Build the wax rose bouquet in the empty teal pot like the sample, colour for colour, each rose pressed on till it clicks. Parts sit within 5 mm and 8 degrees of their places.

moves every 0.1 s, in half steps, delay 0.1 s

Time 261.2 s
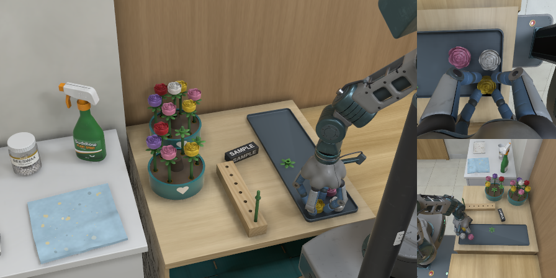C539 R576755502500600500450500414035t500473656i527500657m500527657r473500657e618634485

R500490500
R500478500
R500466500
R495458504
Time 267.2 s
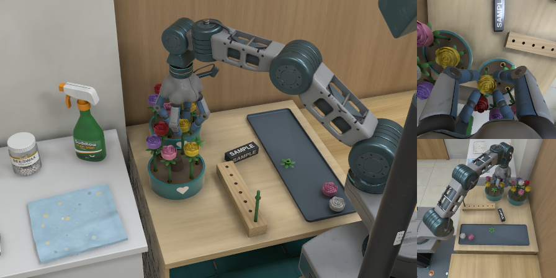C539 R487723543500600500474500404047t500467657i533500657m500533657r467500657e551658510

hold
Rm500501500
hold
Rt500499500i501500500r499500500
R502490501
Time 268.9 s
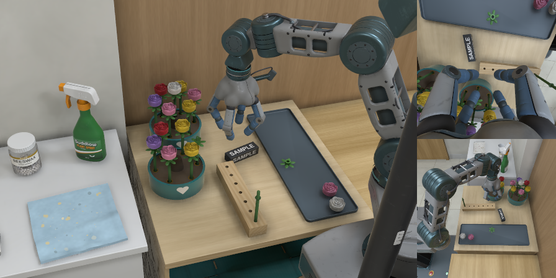C539 R525719534500600501465500406050t500465657i535500657m500534657r465500657e585639502

R600534474498508499500
R600534474498510499500
R600534474500510500500
R600536474500508500500
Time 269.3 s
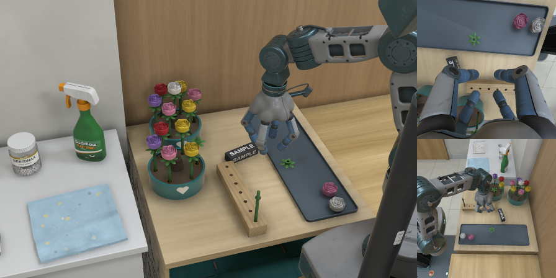C539 R546727528500600500459500409050t500465657i535500657m500534657r465500657e603634496

R600538474498508499500
R599540476498508499500
R599540476498508499500
R597542475498508499500
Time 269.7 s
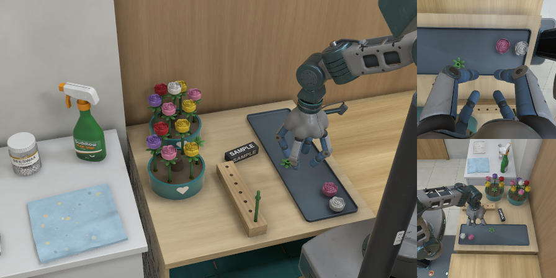C539 R568735523500600500453500412050t500465657i535500657m500534657r465500657e618632490

R591542477500506500500
R570538483500504500500
R548530487
R523518494
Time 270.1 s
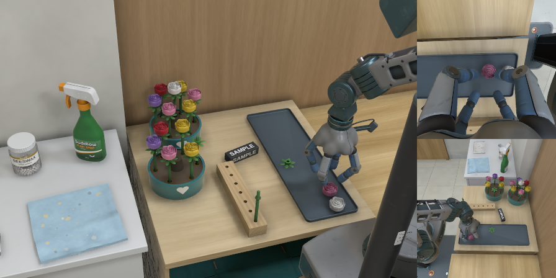C539 R585744518499600500450500414050t500465657i535500657m500534657r465500657e628631484

hold
R500500500
hold
R498502499
R498516499e494508505
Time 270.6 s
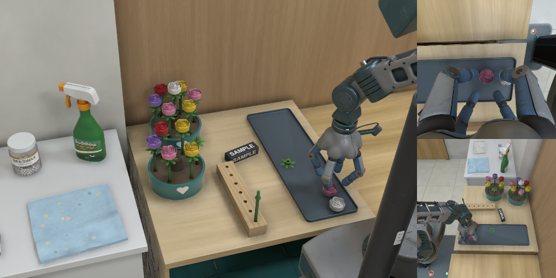C539 R587745518500600500450500414050t500465657i535500657m500534657r465500657e628631484

R500532500
R500540500
R500540500
R500530500
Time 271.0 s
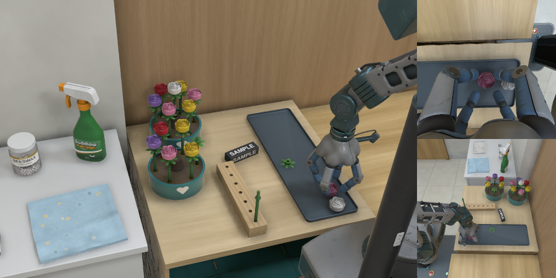C539 R587752518500600500450500414050t500465657i535500657m500534657r465500657e625633487

R500518500
R500508500
hold
hold
